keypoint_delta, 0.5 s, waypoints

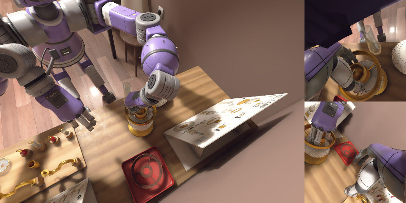R -201 439 195, 0 100 0, 81 0 -58, 68, tips 15 5 124, 24 88 126, 6 89 125, -9 40 66. L -12 509 267, 16 99 -6, 93 -17 -32, 56, tips 15 -10 125, 24 -82 126, 6 -80 125, -10 -41 62. Camera 672, 6 85 52, 100 -7 0

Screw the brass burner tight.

R506501509494500500505500499t500500500i500500500m500500500r499500500 L500491501504500498495501501t500500500i500499500m500494500r500501504
